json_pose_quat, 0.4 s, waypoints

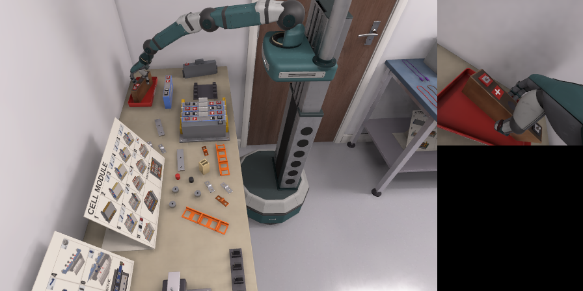R 790 -176 68, -8 -2 -100, 98 -20 -8, 56, tips 15 11 124, 21 82 126, 4 82 126. Base. Camera 350 1109 936, 0 -67 -74, -100 0 -1
{"arm": {"position": [0.790, -0.176, 0.068], "rotation": [0.020, -0.774, -0.632, 0.038], "gripper": 0.056, "thumb": [0.015, 0.011, 0.124], "index": [0.021, 0.082, 0.126], "middle": [0.004, 0.082, 0.126]}, "base": [0.000, 0.000, 0.000]}

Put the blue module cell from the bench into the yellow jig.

{"arm": {"position": [0.791, -0.176, 0.136]}}
